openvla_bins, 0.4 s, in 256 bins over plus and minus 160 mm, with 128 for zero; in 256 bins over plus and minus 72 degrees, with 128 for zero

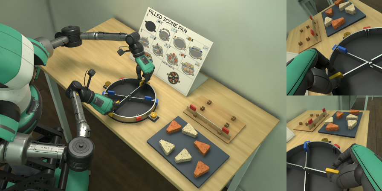R -126 39 1406, 43 11 90, 75 51 -42, 0, tips 16 38 124, 17 56 125, 7 45 63, -10 43 56, -22 42 51. L -6 -65 1498, -13 74 66, -75 -51 42, 0, tips 15 -38 124, 16 -56 125, 7 -46 63, -10 -43 56, -22 -42 51. Base. Camera 2002, 1 -67 -75

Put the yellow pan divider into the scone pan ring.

127 134 133 128 128 128 0 128 128 128 128 128 128 128 128 128 128 128 128 128 128 128 128 133 134 128 128 128 1 128 128 128 128 128 128 128 128 128 128 128 128 128 128 128 128 128 128
